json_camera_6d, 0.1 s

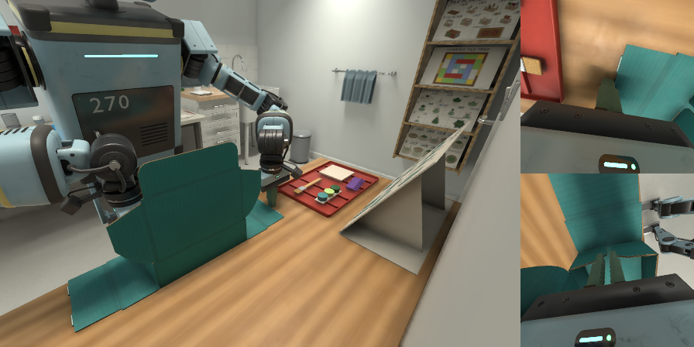R -258 156 511, 0 89 45, -65 -34 68, 10. L 38 94 760, 3 88 48, -76 33 -56, 0. Base. Camera 442, 1 -89 -45
{"right": {"position": [-0.258, 0.156, 0.511], "rotation": [-0.758, 0.292, -0.584, -0.653, -0.342, 0.676], "gripper": 0.010}, "left": {"position": [0.038, 0.094, 0.760], "rotation": [0.651, 0.345, -0.677, -0.759, 0.333, -0.560], "gripper": 0.000}, "base": [0.000, 0.000, 0.000]}

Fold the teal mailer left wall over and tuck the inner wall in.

{"right": {"position": [-0.261, 0.164, 0.518], "rotation": [-0.757, 0.291, -0.585, -0.654, -0.353, 0.670], "gripper": 0.014}, "left": {"position": [0.034, 0.095, 0.757], "rotation": [0.652, 0.343, -0.676, -0.757, 0.333, -0.562], "gripper": 0.000}, "base": [0.000, 0.000, 0.000]}
